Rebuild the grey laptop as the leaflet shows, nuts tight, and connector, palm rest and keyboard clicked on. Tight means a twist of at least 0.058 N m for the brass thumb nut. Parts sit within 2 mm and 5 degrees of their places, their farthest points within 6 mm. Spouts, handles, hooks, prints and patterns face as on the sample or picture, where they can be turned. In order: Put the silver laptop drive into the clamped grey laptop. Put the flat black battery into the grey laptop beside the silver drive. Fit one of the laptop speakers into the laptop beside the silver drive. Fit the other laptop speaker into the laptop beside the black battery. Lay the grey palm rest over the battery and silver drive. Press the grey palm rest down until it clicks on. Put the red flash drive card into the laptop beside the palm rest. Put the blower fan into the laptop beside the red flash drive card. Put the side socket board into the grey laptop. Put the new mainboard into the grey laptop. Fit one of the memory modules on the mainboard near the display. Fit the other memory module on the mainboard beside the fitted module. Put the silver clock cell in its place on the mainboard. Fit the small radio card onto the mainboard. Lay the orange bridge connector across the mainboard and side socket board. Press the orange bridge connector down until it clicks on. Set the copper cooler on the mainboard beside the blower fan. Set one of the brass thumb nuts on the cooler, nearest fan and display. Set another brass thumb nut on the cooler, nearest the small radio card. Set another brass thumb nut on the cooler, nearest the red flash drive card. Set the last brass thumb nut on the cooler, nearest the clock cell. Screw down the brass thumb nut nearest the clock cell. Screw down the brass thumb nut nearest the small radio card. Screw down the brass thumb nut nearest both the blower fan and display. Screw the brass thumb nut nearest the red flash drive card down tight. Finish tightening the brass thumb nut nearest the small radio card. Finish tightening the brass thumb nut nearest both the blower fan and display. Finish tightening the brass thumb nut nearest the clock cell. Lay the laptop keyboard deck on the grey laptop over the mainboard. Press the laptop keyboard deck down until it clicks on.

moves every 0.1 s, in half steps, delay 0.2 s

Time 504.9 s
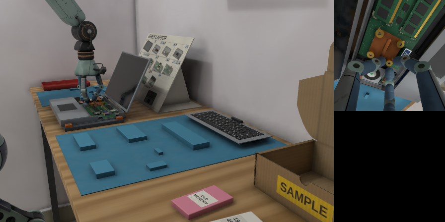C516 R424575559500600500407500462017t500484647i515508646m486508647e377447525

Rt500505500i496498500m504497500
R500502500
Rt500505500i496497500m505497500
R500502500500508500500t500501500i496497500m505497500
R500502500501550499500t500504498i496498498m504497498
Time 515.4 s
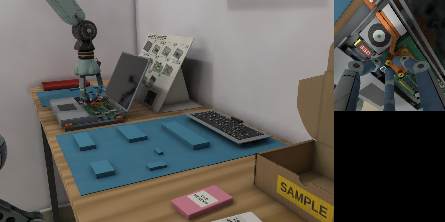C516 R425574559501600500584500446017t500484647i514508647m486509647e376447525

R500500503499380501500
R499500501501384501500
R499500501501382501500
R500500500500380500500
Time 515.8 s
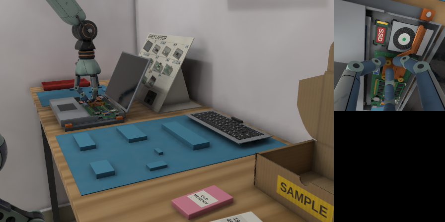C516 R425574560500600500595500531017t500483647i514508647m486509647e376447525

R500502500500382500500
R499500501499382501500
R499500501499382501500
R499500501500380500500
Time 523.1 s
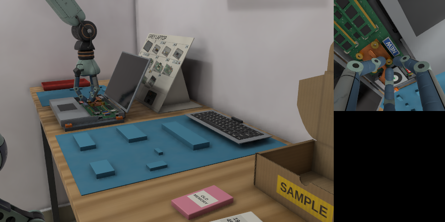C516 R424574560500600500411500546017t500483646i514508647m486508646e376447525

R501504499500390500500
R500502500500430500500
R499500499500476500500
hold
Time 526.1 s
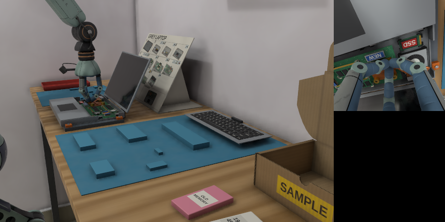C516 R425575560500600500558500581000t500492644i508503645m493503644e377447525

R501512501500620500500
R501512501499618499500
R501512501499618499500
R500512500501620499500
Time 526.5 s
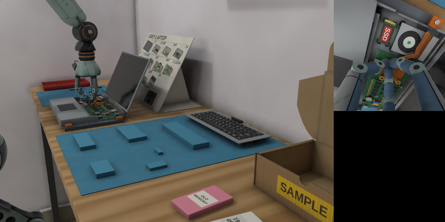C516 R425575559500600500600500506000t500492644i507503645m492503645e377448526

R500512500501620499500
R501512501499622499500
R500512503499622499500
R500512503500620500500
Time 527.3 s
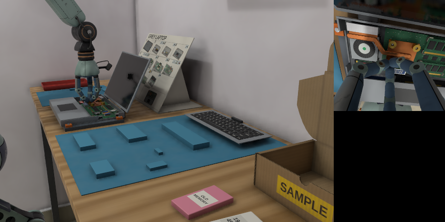C516 R424575559500600500484500401001t500493644i509502645m494507645e377447525

R500514500500570500500
R500512500499526501500
hold
hold
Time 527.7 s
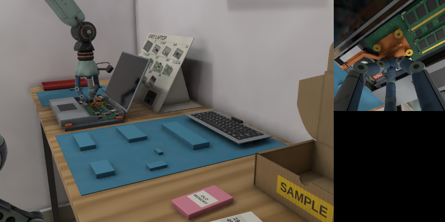C516 R424575559500600500436500423001t500493644i510501645m495508645e377447525

R500502500t500510494i481493488m514488489
R500492500500492500500t500506497i486496492m509491493
R501486499500452500500t500497500i497502498m499497498
R503482500501410501500t500491502i504506501m492501501
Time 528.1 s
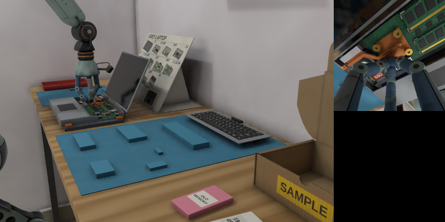C516 R424575559500600500438500421001t500493644i509501645m495507645e377447525

R507490499501392501500i507506502m491503503
R513498496500388500500t500494502
R516502494500384500500
R514502492501386501500i501501500
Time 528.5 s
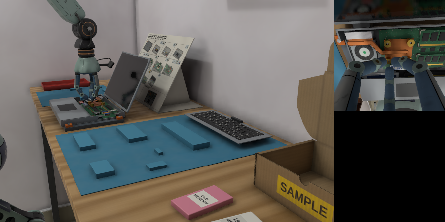C516 R426572559500600500510500400014t500485646i513507646m487508646e376447524

R516500494501384501500m499500500
R516500496500388500500
R513500496500386500500
R514500495500384500500
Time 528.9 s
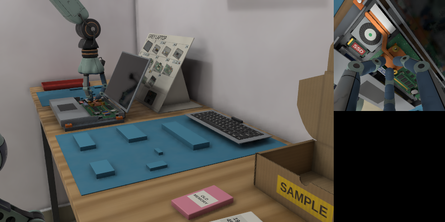C516 R429572558500600500581500442017t500484647i514508646m486508647e378447524

R514500495501384501500
R513500496501386501500
R513500496500384500500
R512500495500386500500
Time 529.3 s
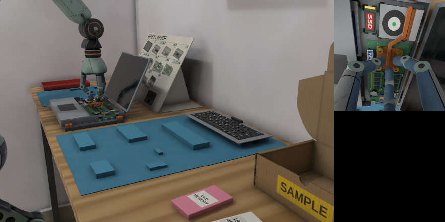C516 R432572557500600501597500525017t500484647i514508646m486508647e379448524

R512500495500384500500
R514500495500386500500
R514500495500386500500
R513500493500384500500
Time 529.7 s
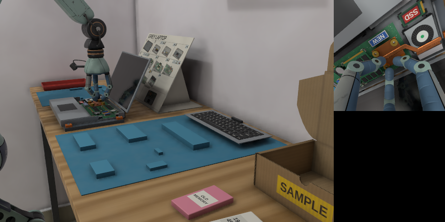C516 R435572556500600500543500590017t500484647i514508646m486508647e380449524

R512500495500384500500
R512500495500386500500
R507502496500386500500
R501506499501386501500
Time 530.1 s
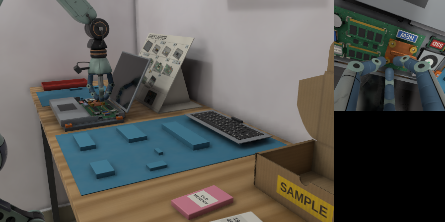C516 R438572554500600500459500591017t500484647i514508646m486508647e382449524

R499508499501384501500
R499508499500384500500
R499508499500386500500
R500508500500394500500
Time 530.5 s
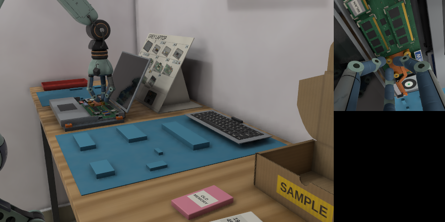C516 R438574554500600500404500527017t500484647i514508646m486508647e383450525

R501506499500434500500
R500502500500476500500
hold
hold
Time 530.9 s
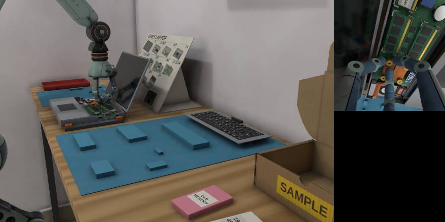C516 R438575554500600500403500476017t500484647i514508646m486508647e383450525

Rt500505500i496498500m504497500
R500502497
Rt500505500i496498500m504497500
Rt500500499i496498500m505498500
Rt500502499i499500500m501500499
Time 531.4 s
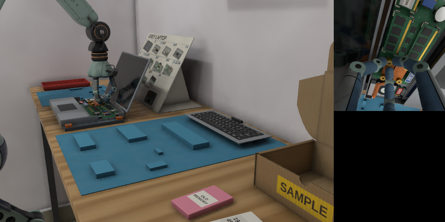C516 R438575554500600500403500476010t500487647i512507647m489506647e383450525

Rt500507497i493496496m508496496
R500502500t500508497m507496495
R500504500
R500508500m504496497
R500512500500508500500i495497497m505497497
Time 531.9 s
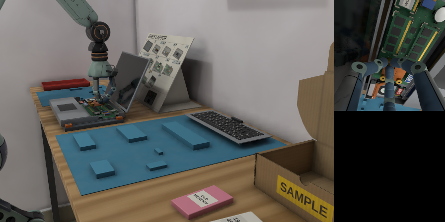C516 R438575554500600500403500476003t500490646i508505645m493505645e383450525

R499512501500546500500t500504498i494496497m506496497
R499512501500588500500t500505498i493496496m507495496
R499512501500606500500t500505498i492496496m508495496
R501512501500610500500t500506497i491495495m509494495
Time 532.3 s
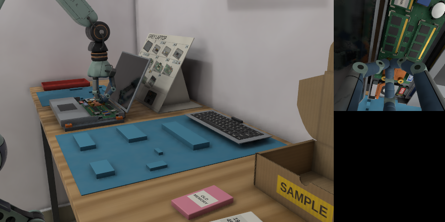C516 R438575554500600500400500500001t500492645i508504645m493505645e383450525

R501512501499612501500t500507497i490495494m510494494
R501512501499612501500t500508496i488494493m511493493
R500512500500610500500
R500512500500612500500t500509495i486494492m512492492
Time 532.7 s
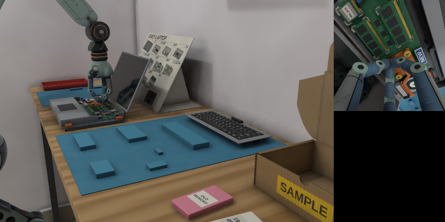C516 R438575554500600500433500574001t500492645i509504645m494505645e383450525

R500512500500614500500t500510495i485493491m513491491
R500512500500612500500t500511494i484493490m514490490
R500512500500610500500t500512493i483492489m515490489
R500512500500610500500
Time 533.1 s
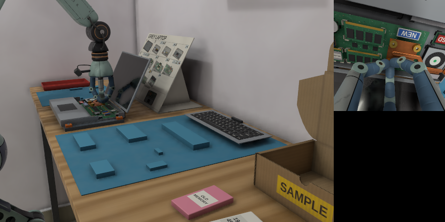C516 R438575554501600500510500599001t500492645i509503645m494505645e384450525

R500512500500612500500
R500512500500612500500
R500512500500614500500
R499512501500612500500
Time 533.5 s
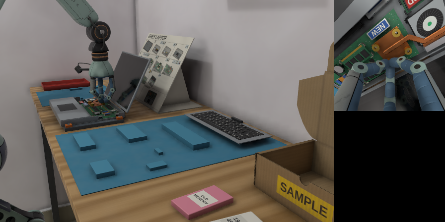C516 R439575554500600500580500560001t500492644i509502645m495506645e384451525

R500512503500612500500
R501512501500612500500
R501512501500614500500
R500512503500612500500
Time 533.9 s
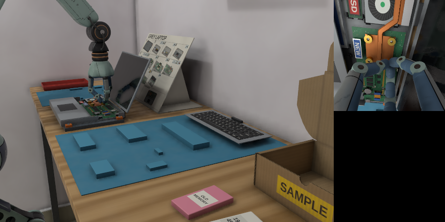C516 R439575553500600500598500480001t500493644i509502644m495506645e384451525

R500512503499612499500
R501512501499604499500
R501512501500566500500
R503512500
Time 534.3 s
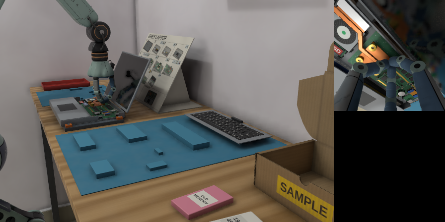C516 R438575553500600500552500415002t500493644i511500645m497509644e384450525

hold
hold
R503500500t500509495i483494490m512489490
R503490500499494499500t500502499i491499496m504494496
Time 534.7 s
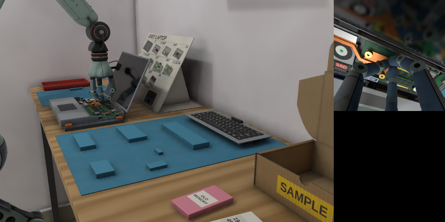C516 R438575553500600501534501406003t500493644i511500645m498510644e384450525

R503484500499454499500t500494502i501504501m494500501
R501484501500410500500t500491502i505507502m490502502
R498492507500392500500m489503503
R498498513500388500500i503505501m492499502
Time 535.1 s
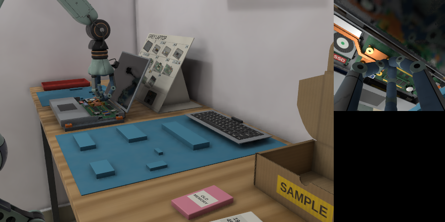C516 R438572553500600500565500424007t500488646i511503645m494509644e382449524

R495500515500388503500
R494500514500386503500
R494502514501386501500
R494502514500386500500
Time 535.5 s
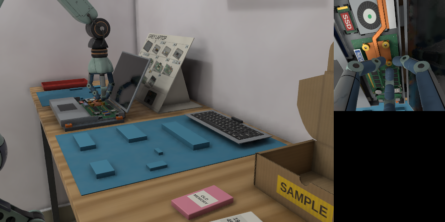C516 R437572556500600500600500499016t500483646i514508646m486508646e382450525

R494500514500386500500
R492500515501386501500
R492500515501386501500
R492500512500388500500
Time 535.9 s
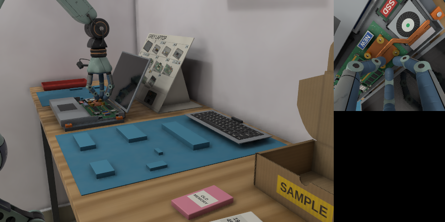C516 R436572559500600500566500575017t500483646i514508646m486508646e382450526

R492500512500386500500
R492500512500386503500
R494500514500384503500
R494500511500386500500
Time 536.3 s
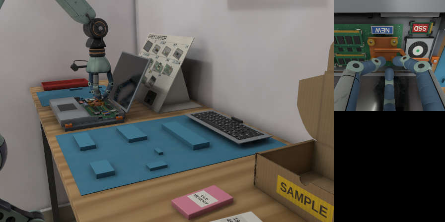C516 R434572562500600500487500599017t500483646i514508646m486508646e381450527

R495502507501388499500
R499504501501388501500
R499508499500386503500
R500508497500388500500
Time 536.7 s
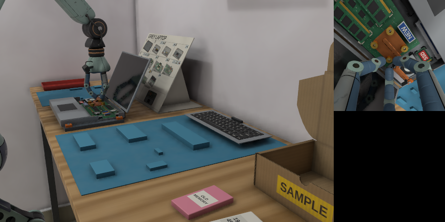C516 R433573564500600500416500555017t500483646i514508646m486508646e381450528

R500508497500386500500
R500508500500392500500
R500506500501434501500
R500502500501478501500
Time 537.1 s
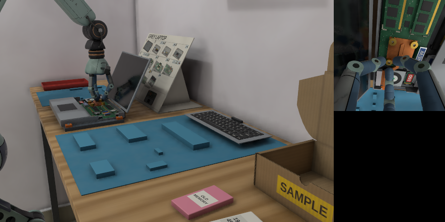C516 R433574564500600500403500474017t500483646i514508646m486508646e382451528

hold
hold
R500502500t500505500i496498500m504498500
R500504500
R500504500t500505500i496498500m504498500
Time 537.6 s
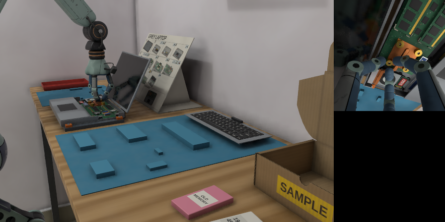C516 R433575564500600500406500465016t500484646i514508646m486508646e382451528

Rt500501500i496498500m504498500
R499502499t500503499i497499499m503498499
Rt500506497i493496496m507496496
hold
R500504500
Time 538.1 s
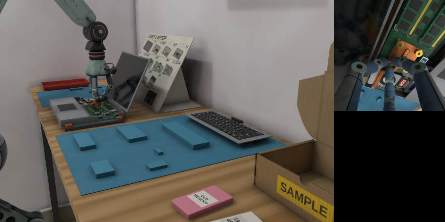C516 R433575564500600500406500465007t500488647i510506646m490505647e382451528

R500508500i496498498m504497498
R500512500499508499500i495498497m505497497
R500512500499546499500t500504499i494497497m506496497
R500512500500586500500t500504498i493496496m507496496
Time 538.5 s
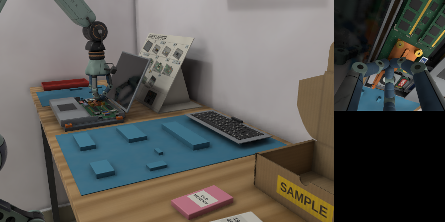C516 R433575564500600500406500467002t500491645i508505645m492505645e382451528

R500512500500606500500t500505498i492496496m508495496
R499512501500612500500t500506497i491495495m509494495
R500512503500612500500i490495494m510494494
R501512501499610501500t500506497i489495494m510494494
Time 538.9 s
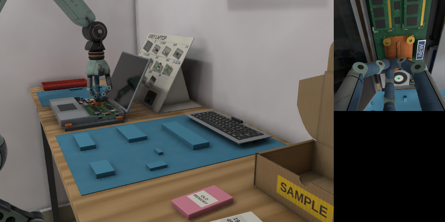C516 R433575564501600500408501538001t500493644i509504644m493505645e382451528

R501512501499612501500t500507496i488494493m511493493
R501512501500612500500t500508496i486494492m512492492
R501512501500612500500t500509495i485493491m513492491
R501512501500612500500t500510495m514491491
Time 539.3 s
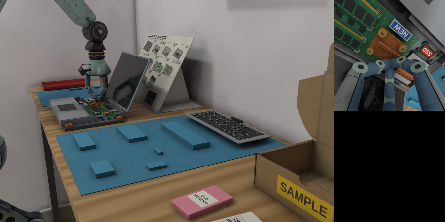C516 R434575564500600500465500594001t500493644i509503644m493504644e382451529

R501512501500610500500t500511494i484492490m515491490
R501512501500610500500i482492489m516490489
R501512501500610500500
R501512501500612500500
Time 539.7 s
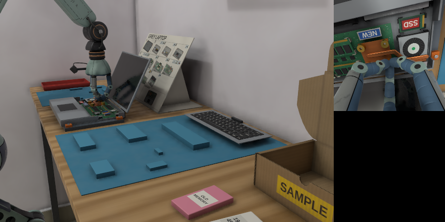C516 R434575564500600500546500589001t500492644i510502645m494505644e383451529

R501512501500614500500
R500512503499614499500
R500512503499610499500
R501512501501610499500
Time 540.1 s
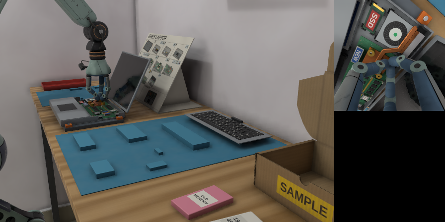C516 R434575563500600499597500525002t500492644i511500645m496507644e383451529

R503512503501614499500
R503512503500614497500
R503512503499610499500
R504512502499606499500
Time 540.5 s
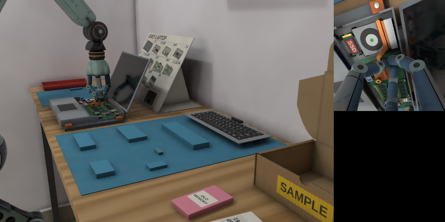C516 R433575563500600500585500447004t500494643i512497644m500511644e383451528

R506510500499566499500
R506510500500526497500
R507510499
hold
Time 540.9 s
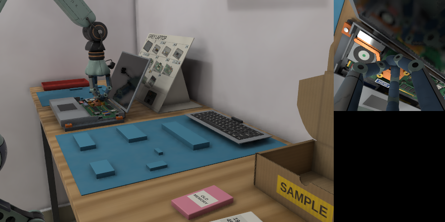C516 R433575564500600500548500413004t500494643i511495644m504512642e382451528

R507508499i482498490m505486492
R507500499t500505498i486501493m501488495
R507490499497494500500t500496501i496506499m490499503
R504492499499460501500t500490503i504510502m483504507
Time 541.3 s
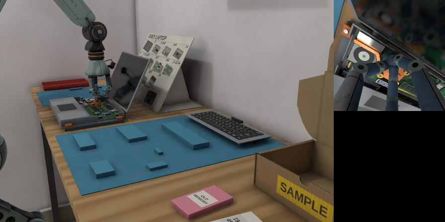C516 R433575564500600500548500412001t500494643i511495644m505506639e382451528

R501498499500424500500i504509503m483504507
R501502501500408500500i503508502m488502504
R501500501500404500500t500497501m494500502
R501500501500404500500
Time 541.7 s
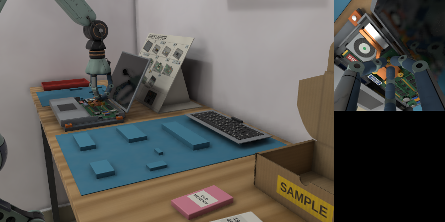C516 R434574564500600500583500445014t500485646i514505646m488509646e382451528

R500500500501402501500
R500502500501404501500
R501504501500404500500
R500504503500402500500
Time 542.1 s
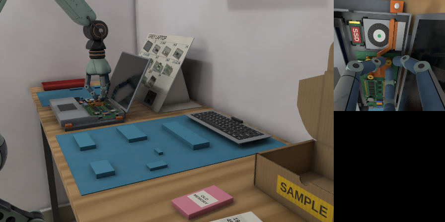C516 R434574564500600500599500514017t500483647i514508646m486508647e382451528

R499502501499410501500
R499502499499444501500
R500502500500482500500
hold
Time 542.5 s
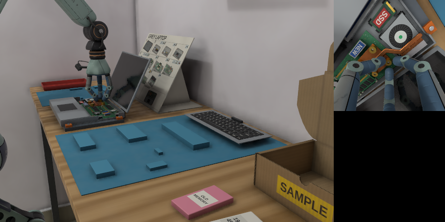C516 R434575564500600499573500568017t500483647i514508646m486508647e383451529

hold
Rt500505500i496498500m505497500
R499502501
Rt500505500i496498500m505497500
Rt500499499i496498500m505497499
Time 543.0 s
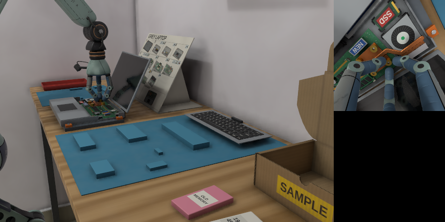C516 R434575564500600500572500569011t500486647i512507646m489506647e383451529

R501502501t500499499i496498500m501500499
Ri496498500
R500502500t500505498i496498497m506497497
Rt500508497i494497496m509495496
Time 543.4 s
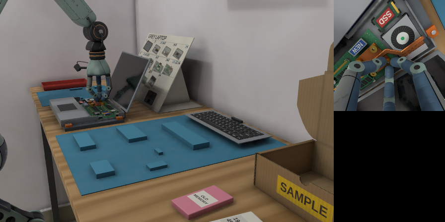C516 R434575564500600500572500569009t500485647i509505647m490506647e383451529

R500506500m508495496
R500512500500506500500
R500512500500544500500m506496497
R501512499500584500500t500503499
R499512499500602500500
